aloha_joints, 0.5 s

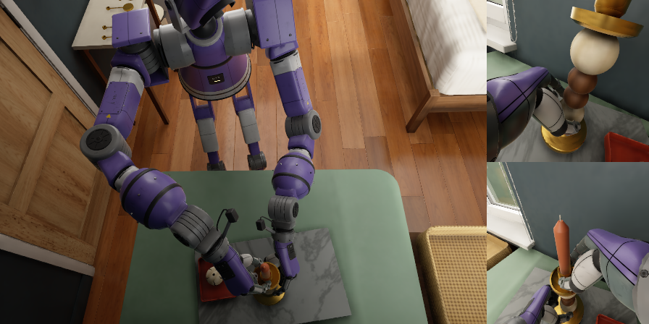R joints 116 22 -94 66 -94 38 -122, 692 17 1036, -1 57 -82, 100 2 0, 11, tips 15 29 124, 16 66 125, 6 43 71, -10 40 63. L joints 63 12 -37 73 12 -45 80, 691 25 863, 34 -63 -70, -88 -47 -1, 29, tips 16 -17 124, 16 -76 126, 6 -45 63, -10 -43 55. Torso joints 436. Base. Camera 813 16 1828, -48 1 -88, 19 98 -9
[1.101, 0.203, -0.637, 1.268, 0.208, -0.778, 1.404, 0.30, 0.016, -0.017, 0.124, 0.016, -0.076, 0.126, 0.006, -0.045, 0.063, -0.010, -0.043, 0.055, 2.026, 0.393, -1.641, 1.152, -1.644, 0.667, -2.137, 0.11, 0.015, 0.029, 0.124, 0.016, 0.066, 0.125, 0.006, 0.043, 0.071, -0.010, 0.040, 0.063, 0.436, 0.000, 0.000, 0.000]

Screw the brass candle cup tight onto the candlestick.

[1.100, 0.200, -0.640, 1.252, 0.208, -0.775, 1.403, 0.14, 0.016, -0.043, 0.118, 0.018, -0.050, 0.119, 0.006, -0.045, 0.063, -0.010, -0.042, 0.056, 2.035, 0.234, -1.654, 1.330, -2.375, 1.273, -0.880, 0.00, 0.017, 0.048, 0.118, 0.018, 0.046, 0.119, 0.006, 0.043, 0.066, -0.010, 0.041, 0.058, 0.436, 0.000, 0.000, 0.000]
